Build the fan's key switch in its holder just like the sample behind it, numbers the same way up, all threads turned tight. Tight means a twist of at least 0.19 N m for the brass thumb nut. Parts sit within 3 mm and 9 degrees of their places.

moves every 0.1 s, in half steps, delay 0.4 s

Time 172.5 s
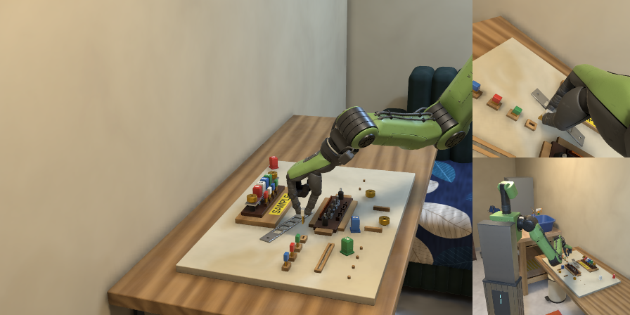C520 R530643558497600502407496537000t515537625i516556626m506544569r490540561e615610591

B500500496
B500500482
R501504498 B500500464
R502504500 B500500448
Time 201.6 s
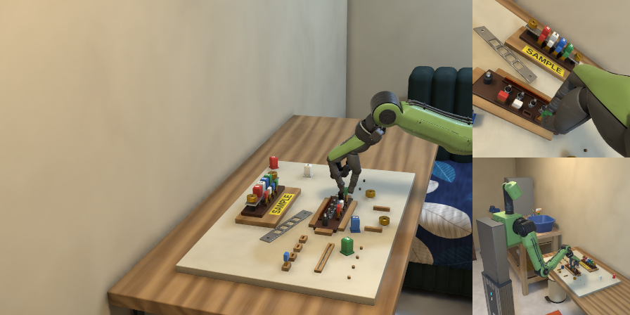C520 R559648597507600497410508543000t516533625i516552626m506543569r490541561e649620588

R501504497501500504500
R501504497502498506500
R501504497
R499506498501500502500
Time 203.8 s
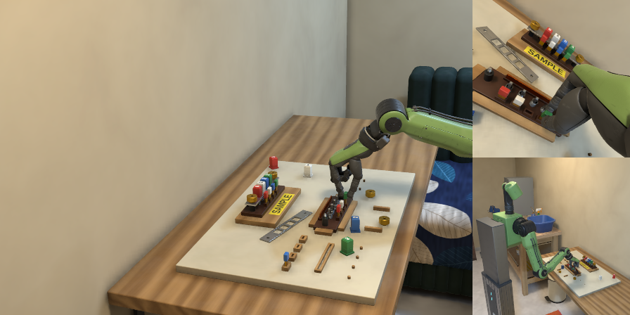C520 R559651597501600499408501540001t515533625i516554626m506543569r490541561e654621588

Rt500503500m500500504r500499504
Ri499508498m500500503r500500503
Rt500502500i500507498
hold
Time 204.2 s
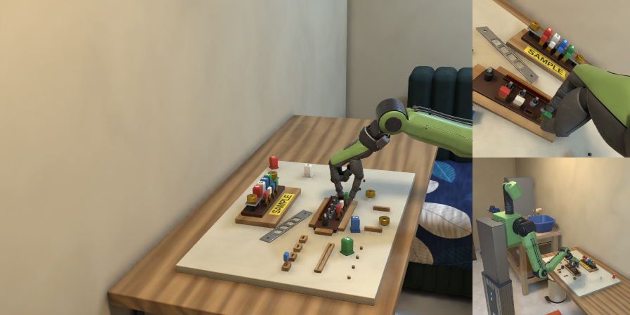C520 R559651597501600499408501540007t515528624i516557627m506543569r490541561e654621588

R498500501i499505500r500500501
R500492500
R499482498i499503502
R499464498501500504500i500500501
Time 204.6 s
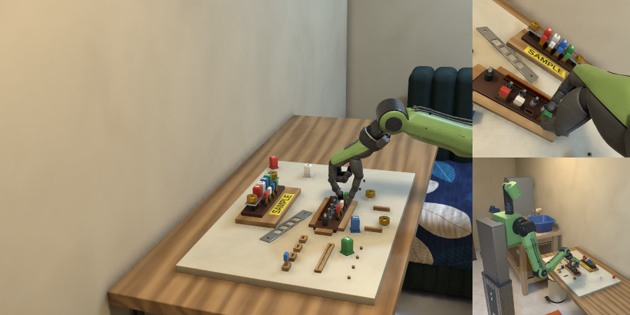C520 R559651597501600499408501540006t515531625i516561624m506543574r490540565e654621588

R499446498504500507500i500497501
R501434497504500507500i500496500
R501432497504500505500
R501458497
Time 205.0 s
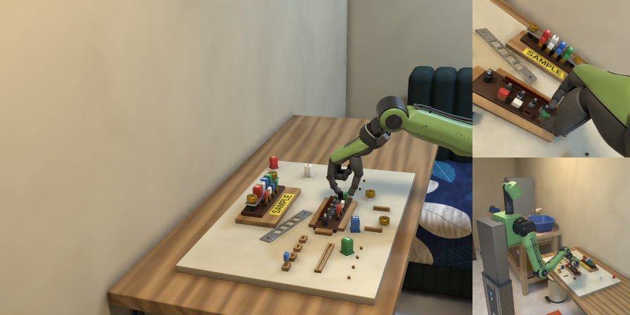C520 R559649597501600499408501540008t515531625i515566624m507543574r490540566e653621588

R499486498501500502500
hold
hold
hold
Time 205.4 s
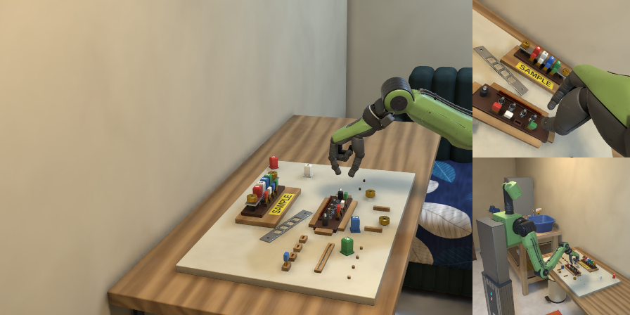C520 R559635597496600502409495540007t515531625i515563625m507543574r490540566e651620590

B500500505
B500500515
B500500527
B500500538
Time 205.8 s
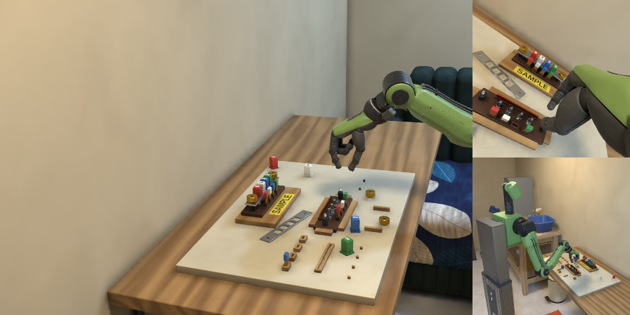C520 R559633597495600502409494540006t515531625i515562625m507543574r490540566e651620591

R499504496 B500500548
B500500557
R499502496 B500500564
B500500569
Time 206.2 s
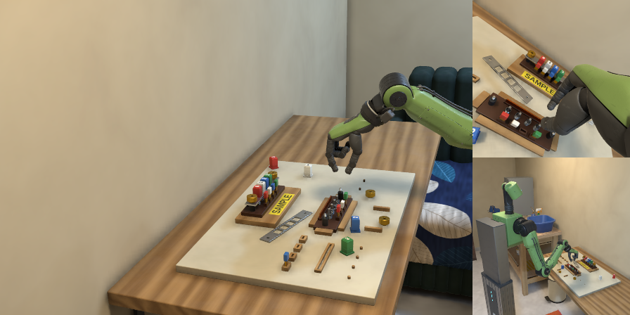C520 R556633591495600502407494535006t515531625i515562625m507543574r490540566e648620589

B500500575
B500500578
B500500580
B500500580
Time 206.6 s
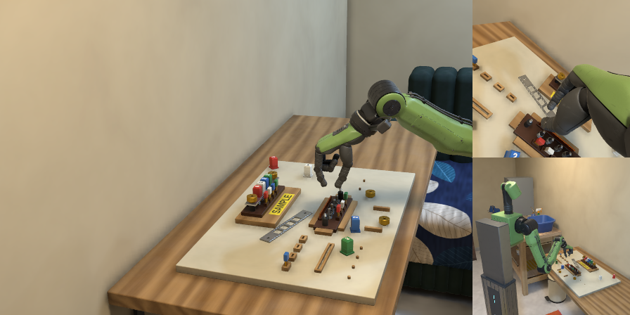C520 R546633568494600501402494518006t515531625i515562625m507543574r490540566e638620584

B500500579
B500500576
B500500571
B500500565
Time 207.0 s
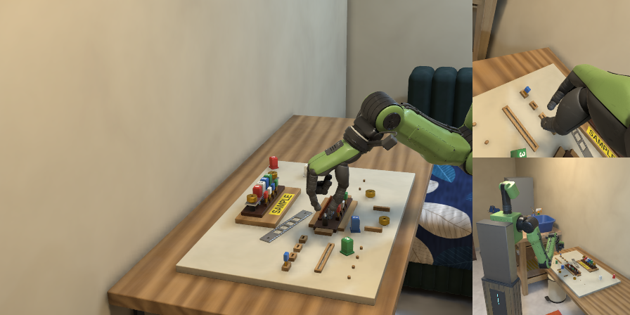C520 R539633537495600499400495495006t515531625i515562625m507543574r490540566e626620573

B500500558
B500500550
B500500540
B500500530
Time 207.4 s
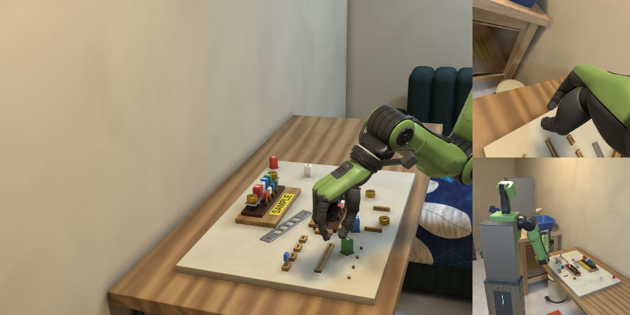C520 R540633506495600498404495473006t515531625i515562625m507543574r490540566e616620560

R500502500 B500500519
B500500509
R502504501
R502504501
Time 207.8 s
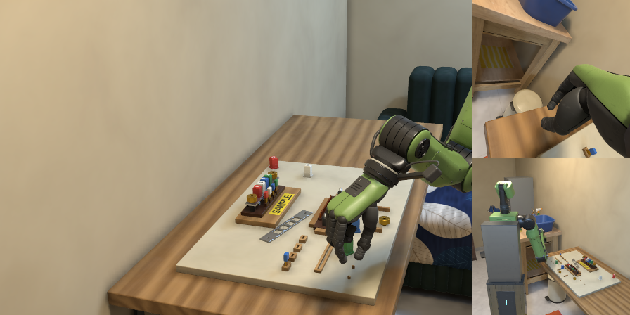C520 R544633487495600497409495460006t515531625i515562625m507543574r490540566e611620550

hold
hold
R483510527501514498500t500497500i500502500
R465518556504528498500
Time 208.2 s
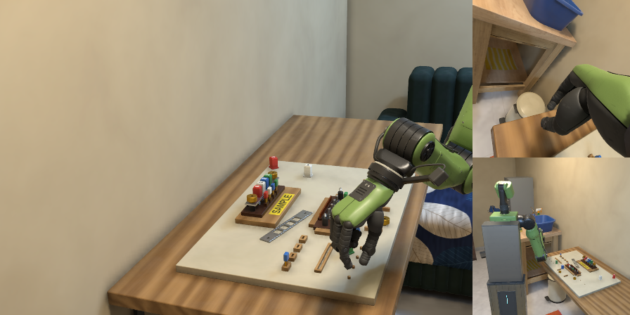C520 R545633484495600497410494457006t515531625i515562625m507543574r490540566e610620548

R456522572505536496500t500498500i500502500
R454522575505538496500
R455520573504538498500
R456518572503538499500
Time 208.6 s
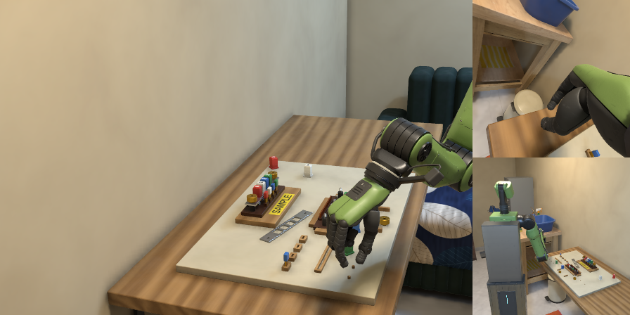C520 R543634488496600499407495464008t515530625i515563625m507543574r490540566e609619550

R457518570502538501500
R459518571501538503500
R459518571501538503500
R460518569501538503500
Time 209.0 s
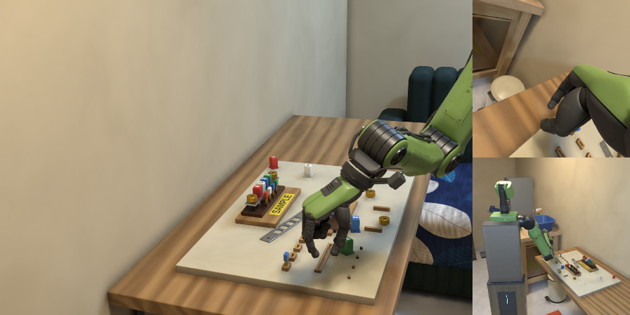C520 R533638504498600502400499491010t515529625i515564625m507543574r490540566e602615561

R465518565500536504500
R469516558499532506500
R481508535500518504500
R493504512
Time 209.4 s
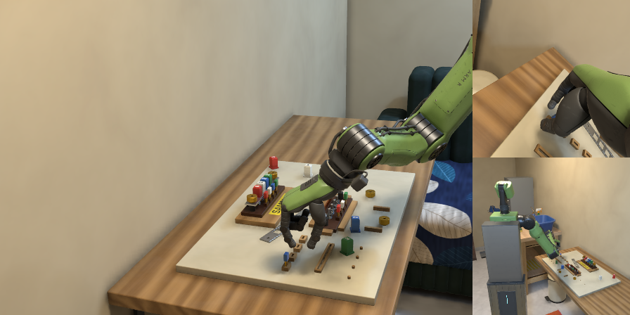C520 R524642519498600503402497519010t515529625i515564625m507543574r490540566e597610569

hold
hold
R502528497499502497500
R502552497497502493500
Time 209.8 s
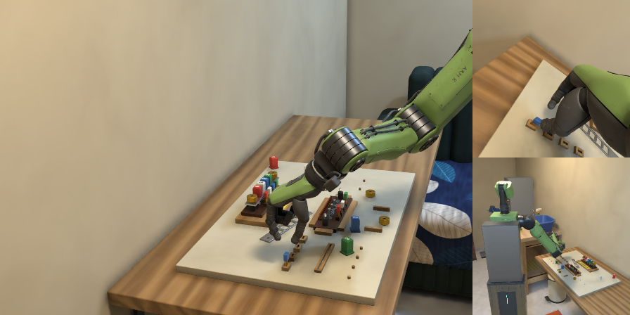C520 R518644529495600502407495537010t515529625i515564625m507543574r490540566e594606574

R502554497497502493500
R500540496498500496500
R500522496
hold
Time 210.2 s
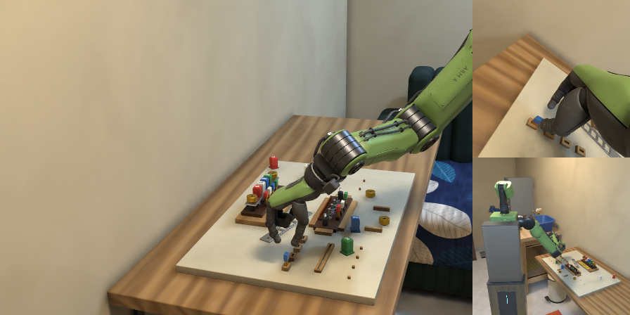C520 R518647529497600502407497538010t515529625i515564625m507543574r490540566e594606574

R502504497
hold
Rt500505500i500497500
Rt500506500i500496500
